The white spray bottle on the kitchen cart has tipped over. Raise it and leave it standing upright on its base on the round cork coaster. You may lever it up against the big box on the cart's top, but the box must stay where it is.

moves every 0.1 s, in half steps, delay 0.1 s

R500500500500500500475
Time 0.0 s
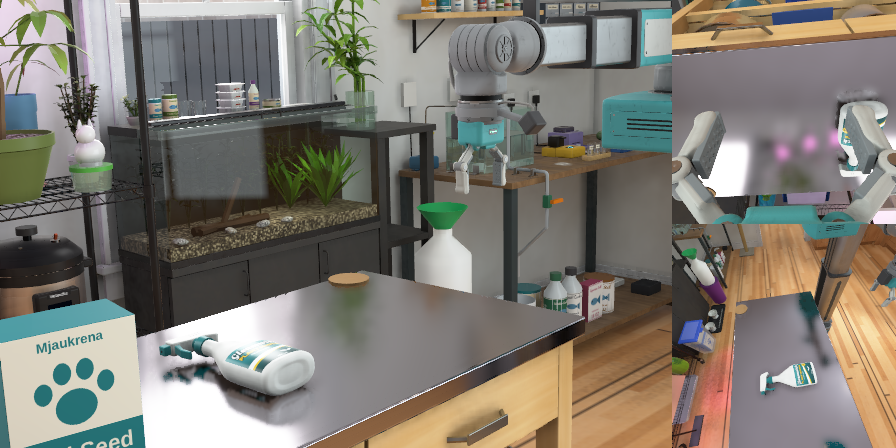C512 R552558578500600500427500431070e568509596

R489500505497500505500
R472498512490500510500
R453498521486500517500
R437494527483502525500
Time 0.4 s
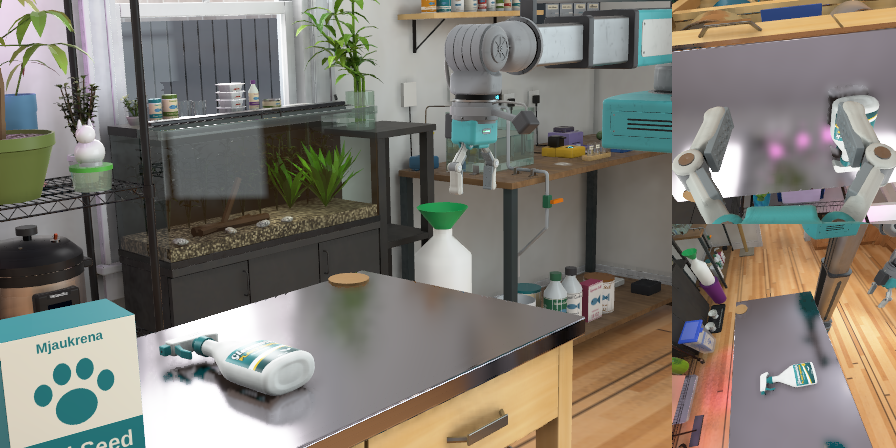C512 R547558580493600494428491432053e567509601

R425490533480502528500
R420486537479500529500
R415482538481500531500
R409480539484502530500
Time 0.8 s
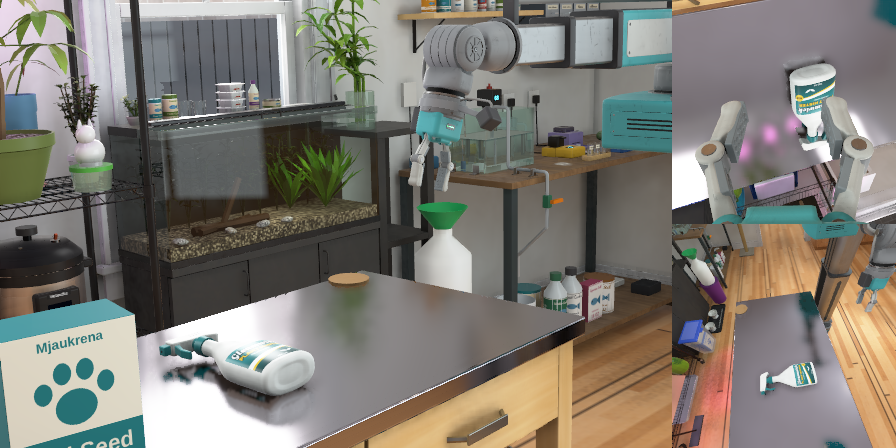C512 R530555587473594480432466435045e561509614

R408478540487502530500
R407478542489502526500
R407482542493502520500
R405488541498502516500
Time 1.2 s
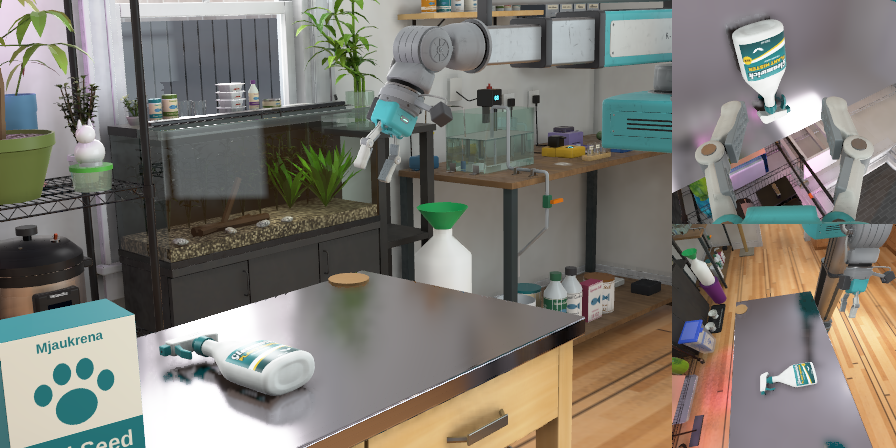C512 R510551596457586473438449440045e551509624

R405494541503502510500
R407498542505504506500
R407500545509504504500
R407502545510504502500
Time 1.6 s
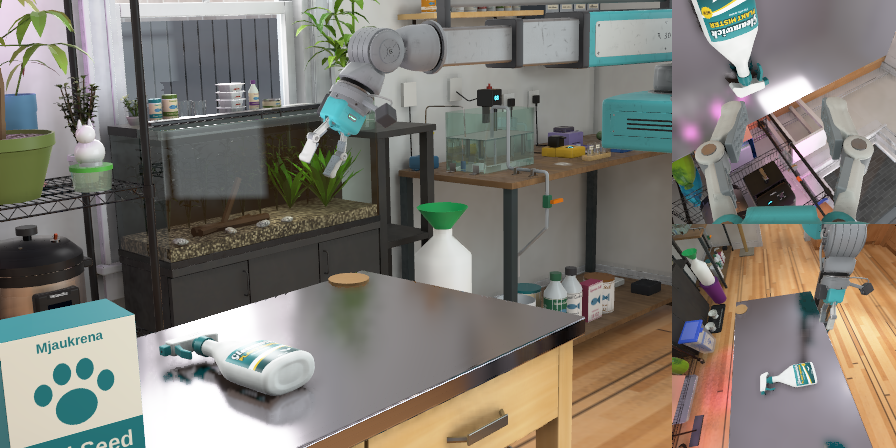C512 R490550605452584477440449439045e534509629

R408502543512504501500
R408504543514504500500
R408504543514504500500
R408502543513504499500
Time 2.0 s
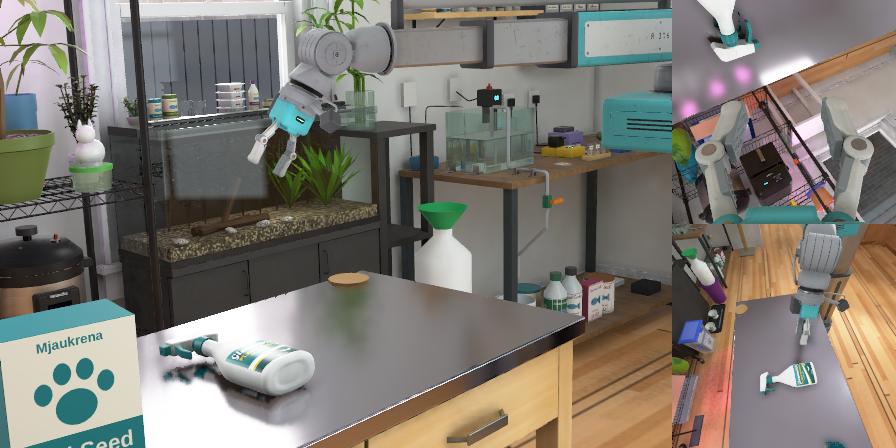C512 R470551614451586486438454436045e515509632

R411502543510504500500
R415502541508504499500
R430500534507504500500
R449500523
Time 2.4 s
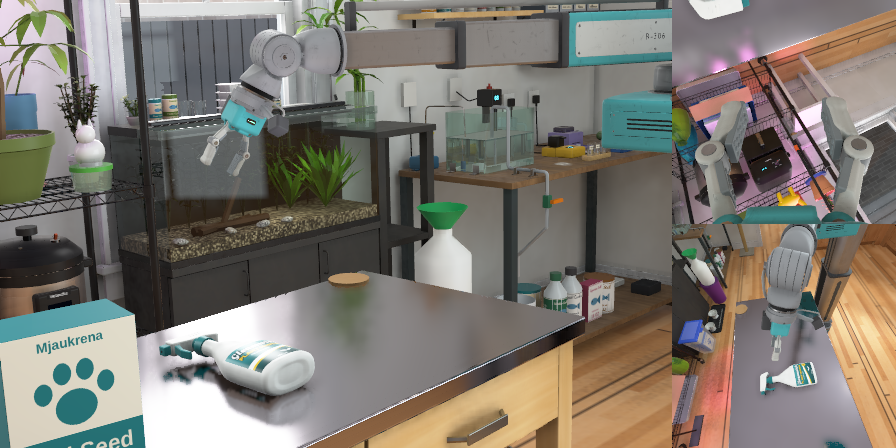C512 R452552622451587493436459435045e498509635

R474498513
R491498506502500501500
hold
hold
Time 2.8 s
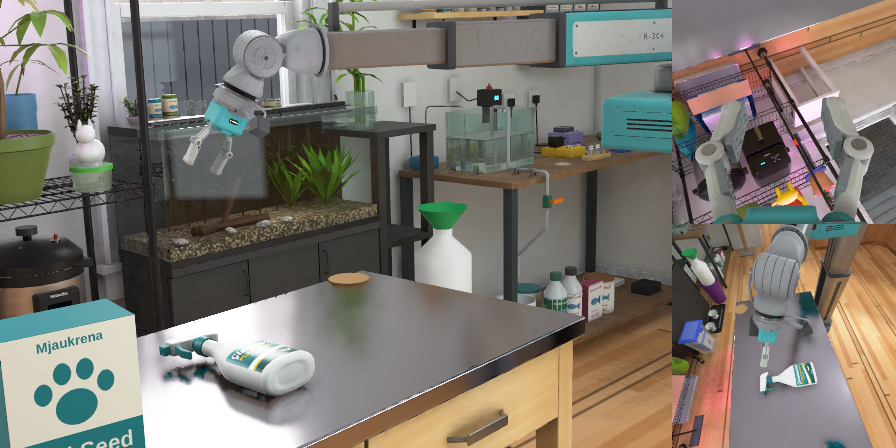C512 R448551624451587494436459435045e495509636

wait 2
R500502500
R500510500e500510500
R500518500e500520500
R500528500e500528500
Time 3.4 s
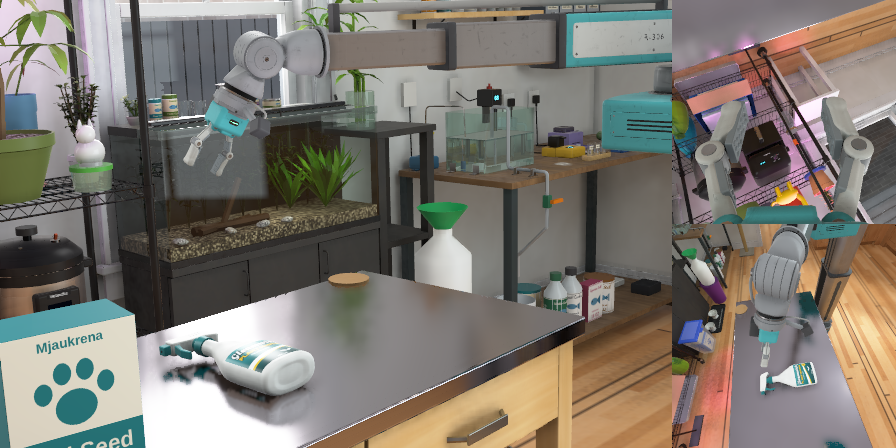C512 R448553624451587494436459435045e495511636

R500538500e500536500
R500546500e497544500
R500554500e496546499
R500558500e493544500
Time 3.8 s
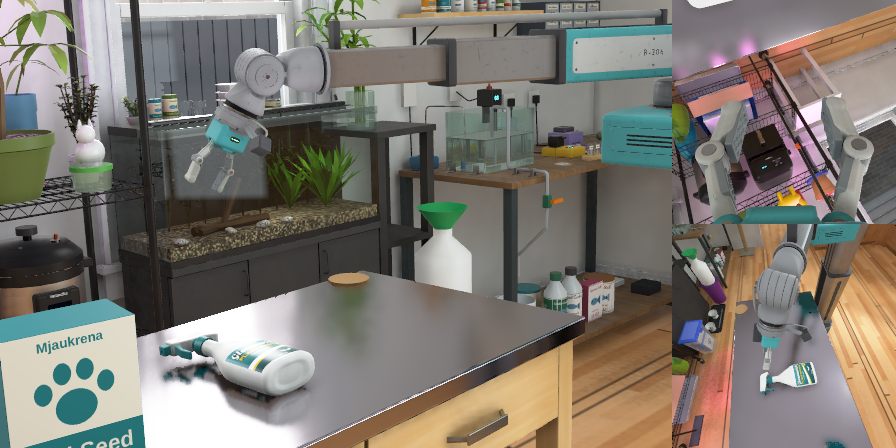C512 R448561623451587494436459435045e494520636

R500556500e496544499
R500556500e497544500
R500554500e498544499
R500554500e500544500
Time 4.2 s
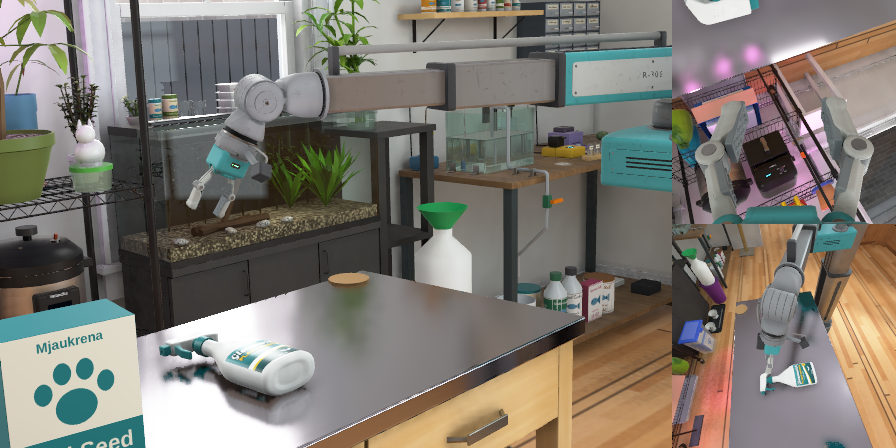C512 R448572623452588494435461435045e494530636

R500554500e500544500
R500554500e500544500
R500554500e500544500
R500556500e497544500
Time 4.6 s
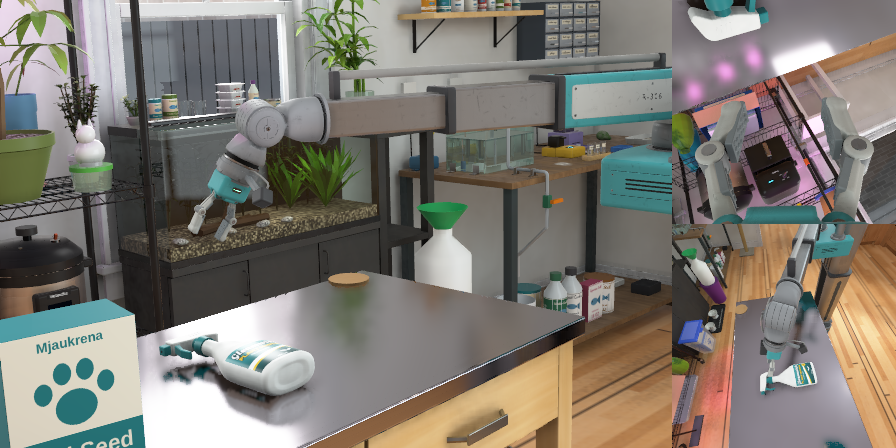C512 R448582623452588494435460435045e494540636

R500556500e499544502
R502554501e500544500
R502552501e502544501
R500554500e500544500
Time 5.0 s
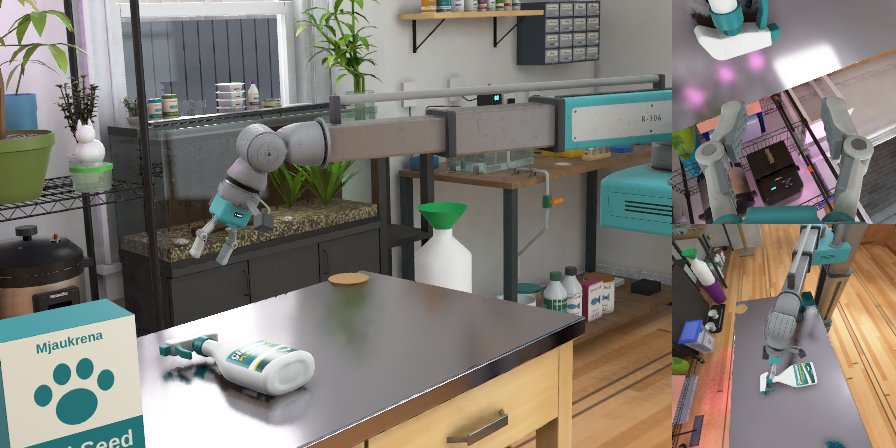C512 R448592624452588494435460435045e494550636

R500554500e497544500
R500554500e498544499
R500554500e500544500
R500554500e498544499
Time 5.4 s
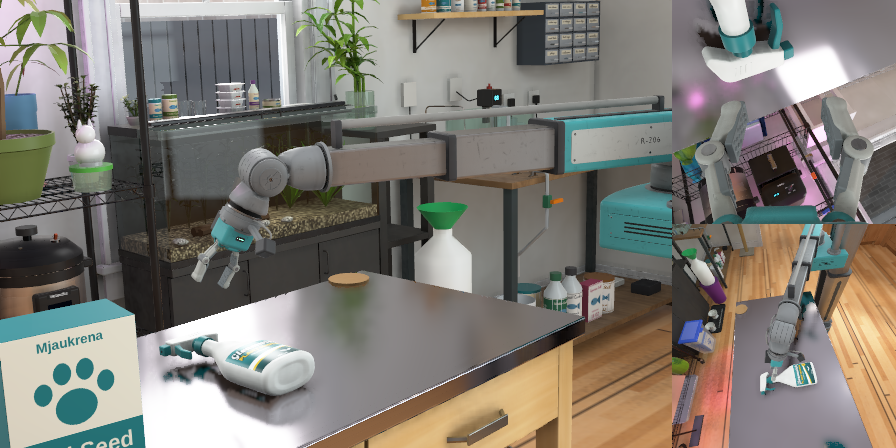C512 R448601624452588494436460435045e494560636

R500554500e498544499
R500550500e500544500
R500542500e504544501
R500530500e504534501
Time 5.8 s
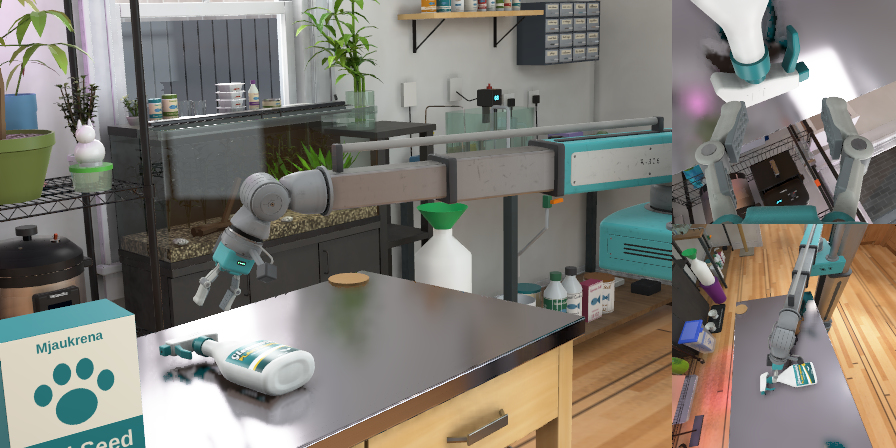C512 R448611623451587494436460435045e494570636

R500516500e502518501
hold
hold
hold
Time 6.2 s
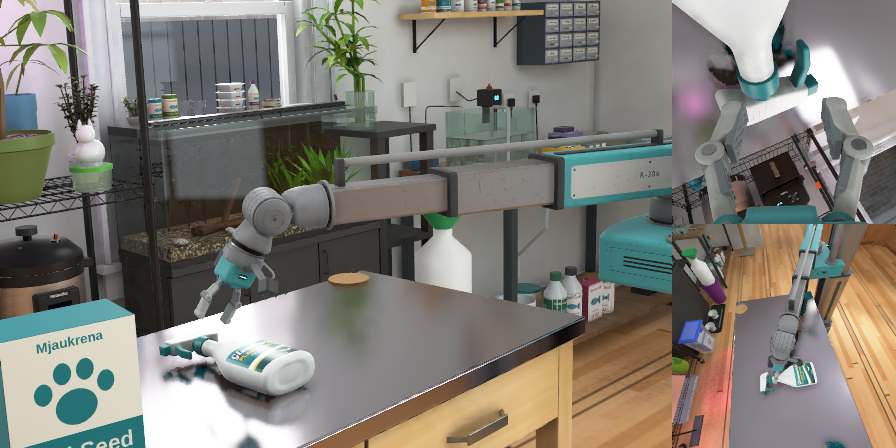C512 R448615623451587494436459435045e494572636

R500506500e500506500
R500520500e500520500
R500536500e500536500
R500550500e497544500
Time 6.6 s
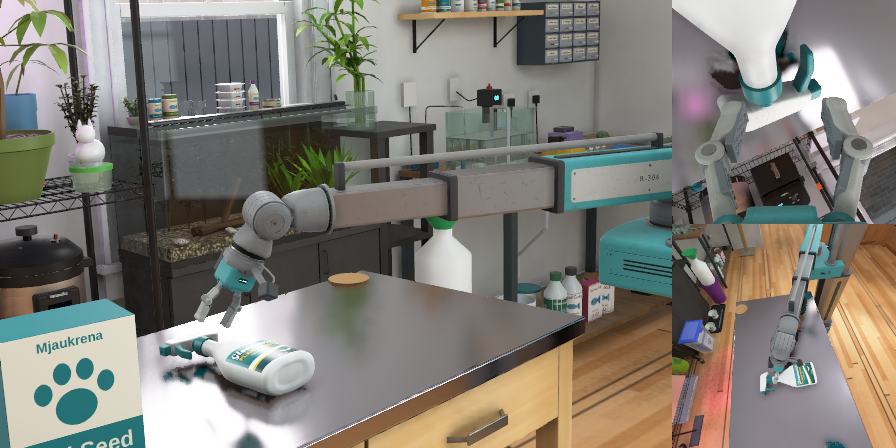C512 R448618623451587494436459435045e494576636

R500554500e496546499
R500552500e497544500
R502542501e504544501
R502526501e504528501
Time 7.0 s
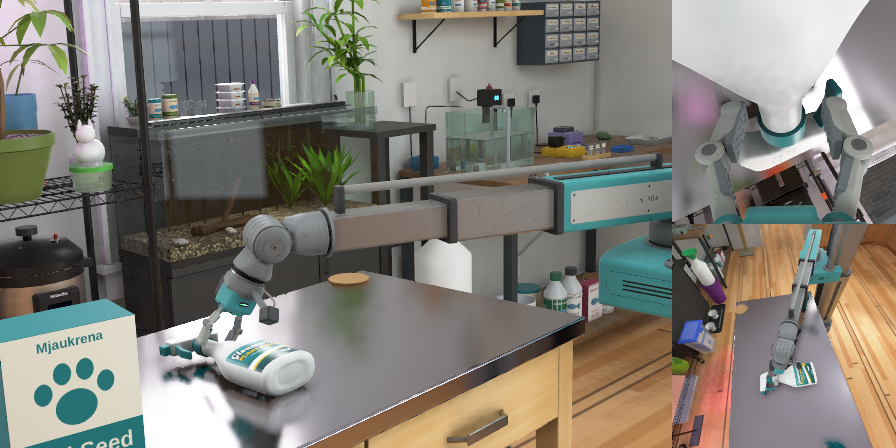C512 R448629624451587494436460435045e494586636

hold
hold
hold
hold
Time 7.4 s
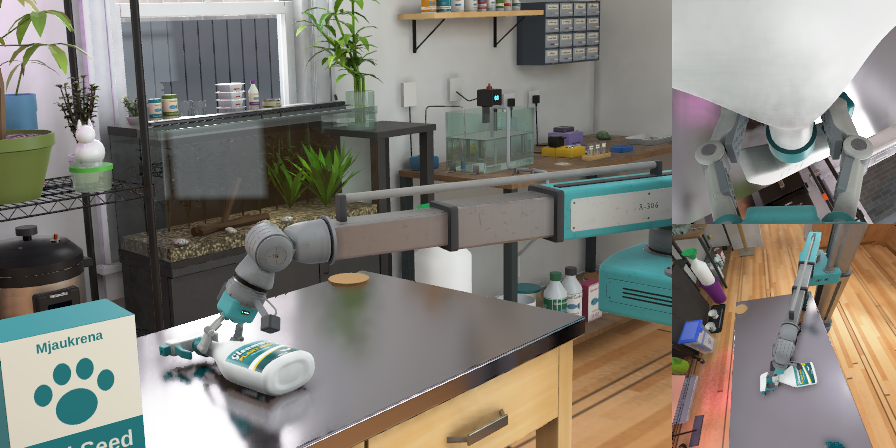C512 R448630624451587494436459435045e495587636

R498500496500500500460
R496500495500500500460
R495500497500500500460
R498500499500500500460
hold
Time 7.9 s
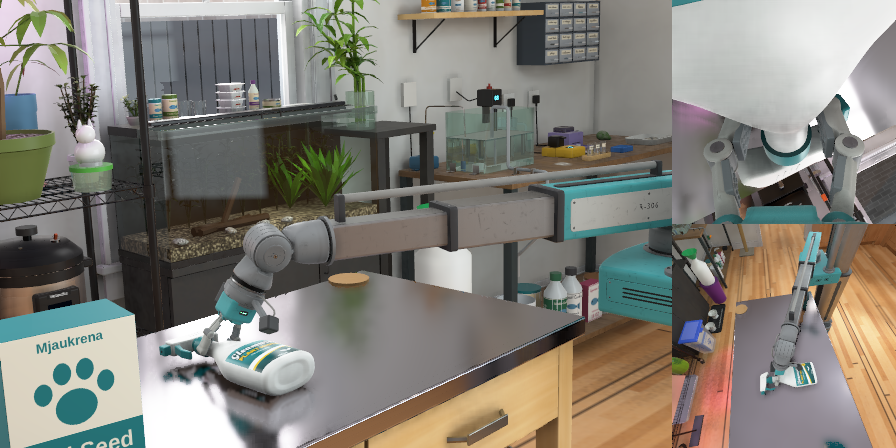C512 R448630623451587494436459435030e494587636

hold
R500496500
R500486500e500486500
R500470500e499472502
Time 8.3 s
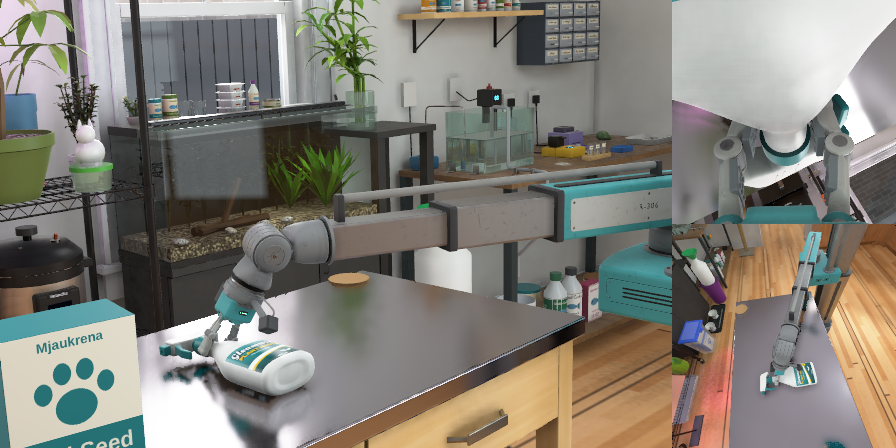C512 R447629623451587494436459434029e494586636

R502456501e502460501
R502442501e506454502
R502440501e508454503
R503442500498502496500e503456502
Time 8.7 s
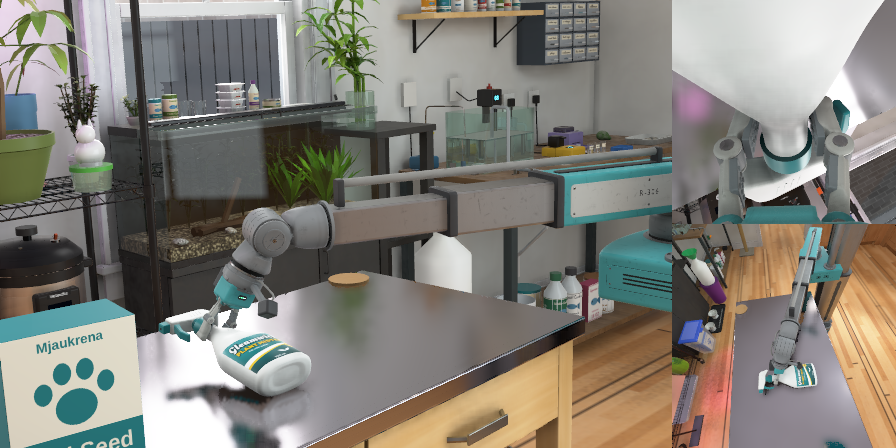C512 R448620623449586494437458434029e495577636

R500442500e502456501
R500442500e502456501
R502442501e503456502
R502442501e502456501
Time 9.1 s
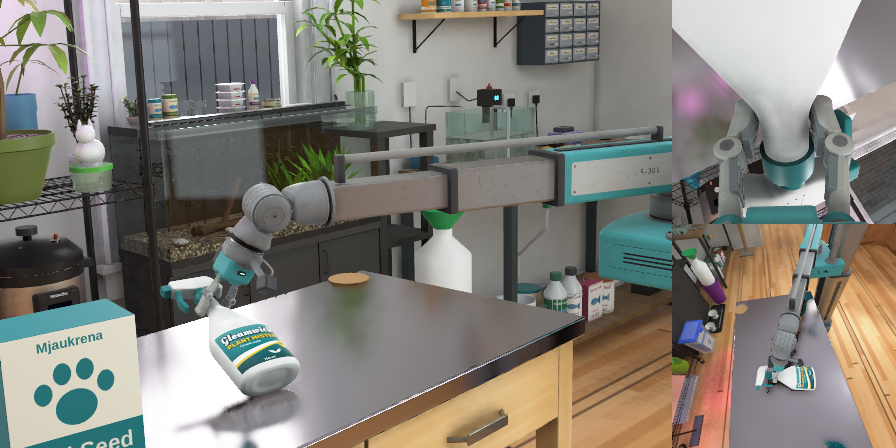C512 R448610623449586494437458435029e495567636

R502442501e502456501
R502448501e499456502
R500460500e494462501
R500478500e494480501
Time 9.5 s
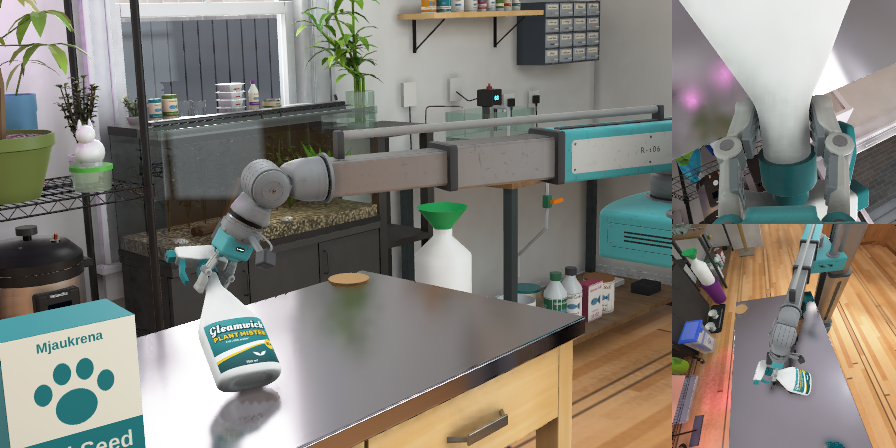C512 R448601623450587494436459435029e494557636

Re499498502
hold
R502500501497500500500
hold
